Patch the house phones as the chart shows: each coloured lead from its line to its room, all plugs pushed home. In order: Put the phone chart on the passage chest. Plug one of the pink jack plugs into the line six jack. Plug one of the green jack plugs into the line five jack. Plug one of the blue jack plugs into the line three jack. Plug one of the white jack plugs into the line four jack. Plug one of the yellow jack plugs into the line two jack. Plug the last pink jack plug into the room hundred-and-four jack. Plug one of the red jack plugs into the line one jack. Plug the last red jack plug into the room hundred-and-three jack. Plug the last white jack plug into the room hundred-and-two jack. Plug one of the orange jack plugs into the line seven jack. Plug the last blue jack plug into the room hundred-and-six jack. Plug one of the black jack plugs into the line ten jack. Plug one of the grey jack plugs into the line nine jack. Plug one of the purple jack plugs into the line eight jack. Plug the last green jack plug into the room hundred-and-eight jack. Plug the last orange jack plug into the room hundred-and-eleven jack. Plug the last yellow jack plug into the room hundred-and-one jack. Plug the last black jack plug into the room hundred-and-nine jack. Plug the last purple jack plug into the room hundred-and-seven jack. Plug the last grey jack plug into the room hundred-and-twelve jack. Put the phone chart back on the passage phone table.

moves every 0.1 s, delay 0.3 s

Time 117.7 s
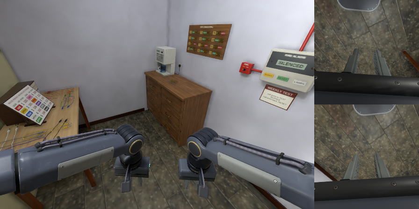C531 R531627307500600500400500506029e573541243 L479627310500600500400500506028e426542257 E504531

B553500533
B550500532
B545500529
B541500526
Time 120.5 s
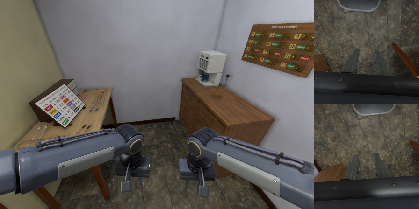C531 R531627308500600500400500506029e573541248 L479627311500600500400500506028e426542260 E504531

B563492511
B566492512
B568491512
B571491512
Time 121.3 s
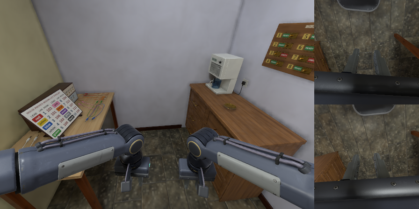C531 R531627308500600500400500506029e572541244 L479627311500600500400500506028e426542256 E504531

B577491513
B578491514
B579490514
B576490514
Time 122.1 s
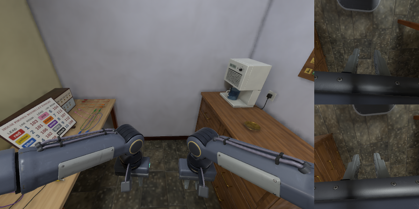C531 R531627307500600500400500506029e572541247 L479627310500600500400500506028e426542259 E504531

B566492512
B564492512
B560492511
B555493509
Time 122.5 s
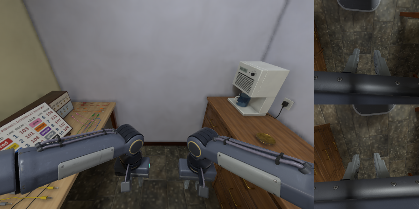C531 R531627307500600500400500506029e572541243 L479627310500600500400500506028e426542256 E504531

B553493509
B548494508
B544494508
B537495507
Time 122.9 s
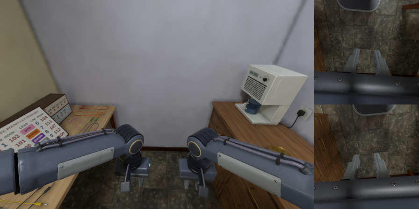C531 R531627307500600500400500506029e573541247 L479627310500600500400500506028e426542259 E504531

B532496506
B528497505
B522497504
B517498503
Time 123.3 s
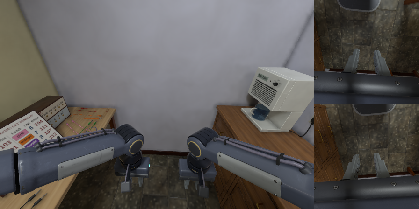C531 R531627307500600500400500506029e573541247 L479627310500600500400500506028e426542258 E504531

B510499502
B505499501
B503499503
B505500508
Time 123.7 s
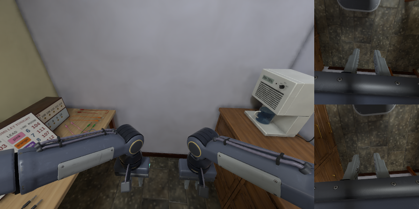C531 R531627307500600500400500506029e573541246 L479627310500600500400500506028e426542258 E504531

B510501515
B516501523
B521500530
B525500536
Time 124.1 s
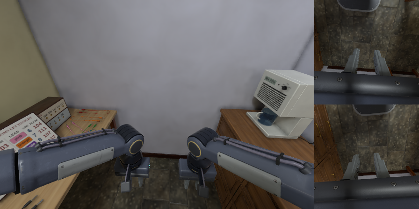C531 R531627308500600500400500506029e573541247 L479627311500600500400500506028e426542259 E504531

B529501543
B533502550
B538502556
B542502562
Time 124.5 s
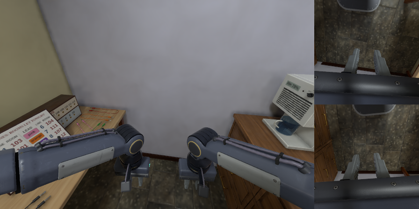C531 R531627308500600500400500507029e572541248 L479627311500600500400500506028e426542259 E504531

B545503567
B548503572
B551504576
B554504580
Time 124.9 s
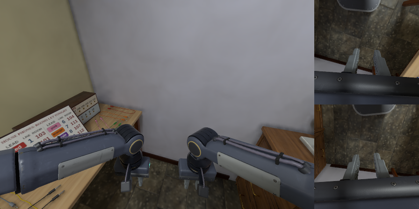C531 R531627308500600500400500506029e573541243 L479627311500600500400500506028e427542259 E504531

B556504583
B558504586
B559505587
B560505589
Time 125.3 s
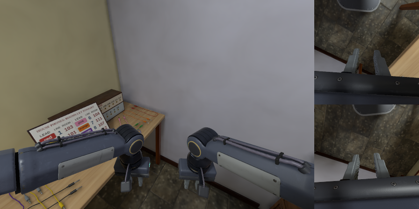C531 R531627308500600500400500506029e573541242 L479627311500600500400500506028e427542259 E504531

B560505590
B560505589
B559505588
B560505590
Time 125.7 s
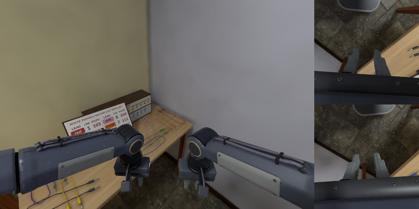C531 R531627308500600500400500506029e573541242 L479627310500600500400500506028e427542258 E504531

B559504587
B557504583
B555504582
B552504578
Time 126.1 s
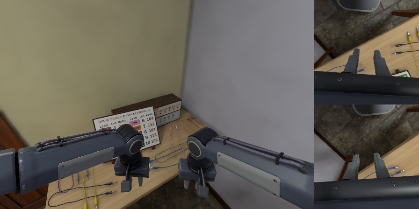C531 R531627307500600500400500506029e573541242 L479627310500600500400500506028e427542258 E504531

B549503573
B548503570
B543503563
B541503560
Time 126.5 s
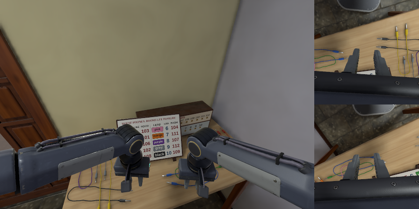C531 R531627307500600500400500506029e573541242 L479627310500600500400500506028e427542258 E504531

B535502553
B531501547
B526501539
B523501533
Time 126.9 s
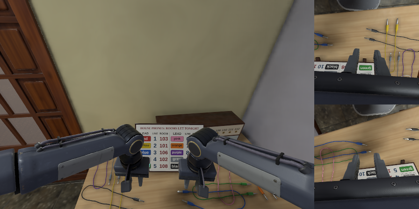C531 R531627307500600500400500506029e573541243 L479627310500600500400500506028e427542258 E504531

B518500526
B513500520
B507500512
B505500505
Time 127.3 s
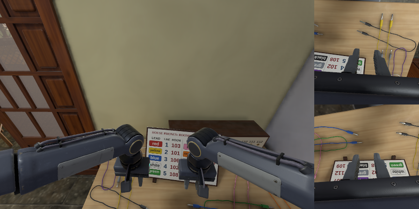C531 R531627307500600500400500506029e573541247 L479627310500600500400500506028e426542258 E504531

B512500501
B526500499
B539500499
B546500499
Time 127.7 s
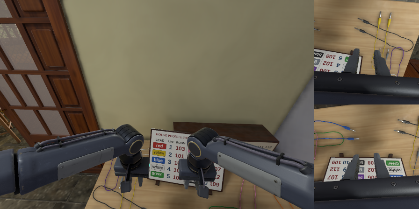C531 R531627308500600500400500506029e573541249 L479627311500600500400500506028e426542260 E504531

B541500500
B528500500
hold
hold
